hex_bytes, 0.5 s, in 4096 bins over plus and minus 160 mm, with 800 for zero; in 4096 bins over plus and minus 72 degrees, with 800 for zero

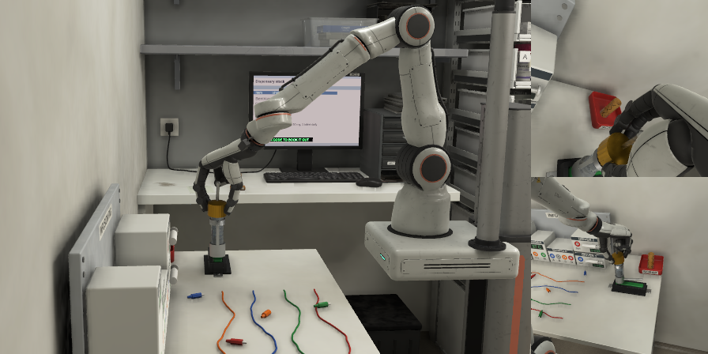R -118 401 1743, -4 99 11, -88 -9 46, 40, tips 22 38 176, 34 99 178, 9 99 177, -14 61 79, -31 59 72. Camera 1460, 0 18 98, 100 -1 0

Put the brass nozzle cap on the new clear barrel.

80F7E589C7FD7F5800D02800800800800800800800800800800800800800800800
